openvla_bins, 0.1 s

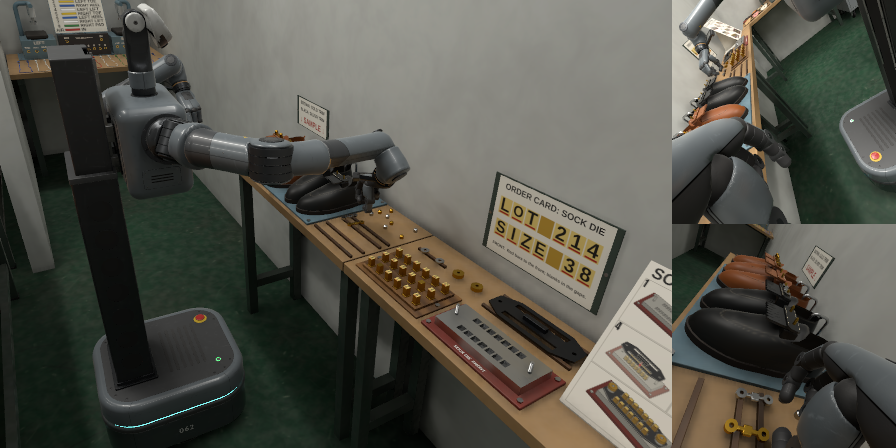R 80 -51 1471, -17 82 55, -15 -58 80, 12, tips 17 26 108, 26 66 110, 6 44 75, -13 40 66. L -547 -355 1892, -2 87 48, -64 -38 67, 45, tips 17 -4 124, 27 -88 125, 6 -44 75, -13 -40 66. Base. Camera 1485, 3 -88 -48

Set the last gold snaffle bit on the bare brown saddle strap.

128 135 131 128 123 126 33 128 128 128 128 128 128 128 128 128 128 128 128 128 128 128 128 128 128 119 128 128 128 128 128 128 128 128 128 128 128 128 128 128 128
